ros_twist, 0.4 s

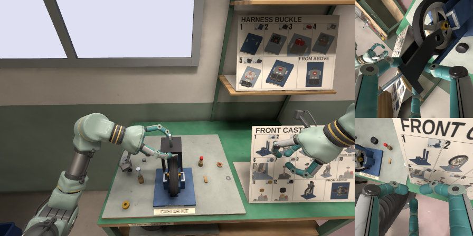R 434 -307 230, 28 28 -92, -20 -92 -34, 26, tips 0 -21 133, 18 10 132, -18 10 132. L 468 64 220, 15 -88 -45, 8 47 -88, 55, tips 0 29 142, 37 -13 145, -36 -14 145. Base. Camera 112 4 614, 80 5 -60, 6 -100 0

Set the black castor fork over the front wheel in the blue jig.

right_twist: {linear: {x: 0.000, y: 0.000, z: 0.000}, angular: {x: 0.00, y: 0.00, z: 0.00}}
right_gripper: {position: 0.026}
right_thumb: {thumb_x: 0.000, thumb_y: 0.000, thumb_z: 0.000}
right_index: {index_x: 0.000, index_y: 0.000, index_z: 0.000}
right_middle: {middle_x: 0.000, middle_y: 0.000, middle_z: 0.000}
left_twist: {linear: {x: -0.001, y: 0.000, z: -0.027}, angular: {x: 0.00, y: 0.00, z: 0.00}}
left_gripper: {position: 0.041}
left_thumb: {thumb_x: 0.000, thumb_y: 0.000, thumb_z: 0.000}
left_index: {index_x: 0.000, index_y: 0.000, index_z: 0.000}
left_middle: {middle_x: 0.000, middle_y: 0.000, middle_z: 0.000}
cmd_vel: {linear: {x: 0.000, y: 0.000}, angular: {z: 0.000}}
